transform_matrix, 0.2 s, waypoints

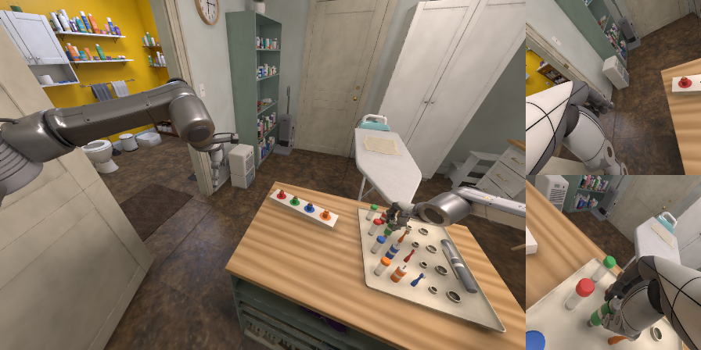R 568 -574 89, 2 -1 -100, 96 -27 2, 18, tips 16 34 134, 26 68 135, 7 68 135, -11 43 66. L 639 92 337, 0 0 -100, -100 0 0, 104, tips 9 10 133, 25 -112 135, 6 -113 135, -11 -113 131. Base. Camera 144 -10 662, 82 -7 -57, -8 -100 0
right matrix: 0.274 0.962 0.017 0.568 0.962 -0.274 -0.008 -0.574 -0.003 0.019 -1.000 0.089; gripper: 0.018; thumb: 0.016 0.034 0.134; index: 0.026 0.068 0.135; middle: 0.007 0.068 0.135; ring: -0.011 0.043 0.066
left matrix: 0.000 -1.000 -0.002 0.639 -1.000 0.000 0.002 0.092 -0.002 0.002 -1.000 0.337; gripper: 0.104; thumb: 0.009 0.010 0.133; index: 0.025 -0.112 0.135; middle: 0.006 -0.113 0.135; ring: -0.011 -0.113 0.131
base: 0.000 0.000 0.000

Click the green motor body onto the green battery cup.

right matrix: 0.274 0.962 0.015 0.568 0.962 -0.274 -0.007 -0.573 -0.003 0.016 -1.000 0.136; gripper: 0.003; thumb: 0.017 0.051 0.128; index: 0.024 0.058 0.132; middle: 0.006 0.060 0.132; ring: -0.011 0.044 0.063
left matrix: 0.000 -1.000 -0.001 0.639 -1.000 0.000 0.001 0.092 -0.001 0.001 -1.000 0.337
